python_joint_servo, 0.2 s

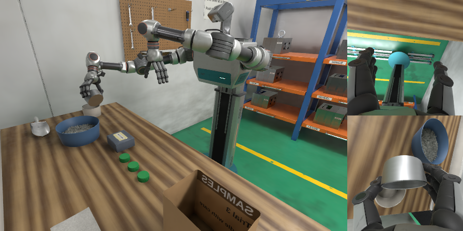R joints 70 32 -28 34 -110 86 145, 784 -366 136, 32 48 -81, 82 29 49, 88, tips 0 -56 145, 23 46 147, 0 49 146, -23 46 147. L joints 103 0 -85 61 -81 101 -28, 553 -75 262, 0 0 -100, 0 -100 0, 126, tips 0 76 145, 23 -74 147, 0 -74 147, -23 -74 147. Torso joints 688. Base. Camera 1134 692 481, -62 -66 -42, -73 68 1
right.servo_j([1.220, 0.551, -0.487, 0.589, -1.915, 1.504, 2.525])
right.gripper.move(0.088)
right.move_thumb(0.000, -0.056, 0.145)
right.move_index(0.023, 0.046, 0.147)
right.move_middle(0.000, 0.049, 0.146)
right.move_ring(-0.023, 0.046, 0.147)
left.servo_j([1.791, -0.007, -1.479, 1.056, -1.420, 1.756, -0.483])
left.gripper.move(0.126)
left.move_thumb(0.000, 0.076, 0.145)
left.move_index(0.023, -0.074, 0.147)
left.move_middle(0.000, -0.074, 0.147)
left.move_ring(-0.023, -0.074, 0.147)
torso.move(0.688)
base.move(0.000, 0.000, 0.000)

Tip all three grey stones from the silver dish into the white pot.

right.servo_j([1.187, 0.554, -0.425, 0.551, -1.851, 1.467, 2.564])
right.gripper.move(0.073)
right.move_thumb(0.000, -0.042, 0.146)
right.move_index(0.023, 0.038, 0.146)
right.move_middle(0.000, 0.038, 0.146)
right.move_ring(-0.023, 0.039, 0.146)
left.servo_j([1.791, -0.007, -1.479, 1.057, -1.420, 1.756, -0.483])
